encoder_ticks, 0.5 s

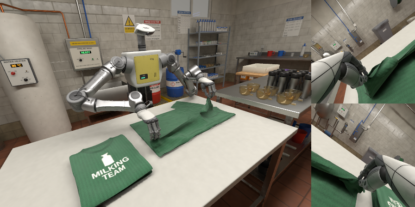R joints 35 60 -61 122 1 -65 82, 632 -242 895, 34 1 -94, 94 1 34, 0, tips 18 45 133, 25 59 135, 7 57 135, -11 53 131. L joints 10 33 -19 144 6 -93 39, 522 269 960, 30 2 -96, -96 -1 -30, 0, tips 18 -47 132, 25 -62 136, 6 -60 135, -11 -56 131. Torso joints 716. Base. Camera 1156 -512 1308, -82 44 -37, 50 86 -7
2447,2734,1358,3441,2063,1307,2987,0,18,45,133,25,59,135,7,57,135,-11,53,131,2162,2425,1834,3690,2111,989,2487,0,18,-47,132,25,-62,136,6,-60,135,-11,-56,131,716,0,0,2048

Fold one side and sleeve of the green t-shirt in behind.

2430,2721,1351,3418,2035,1324,2994,0,19,58,129,23,48,131,6,54,133,-11,53,131,2134,2413,1825,3671,2086,1028,2477,0,19,-58,128,23,-52,132,6,-55,133,-11,-55,131,734,0,0,2048
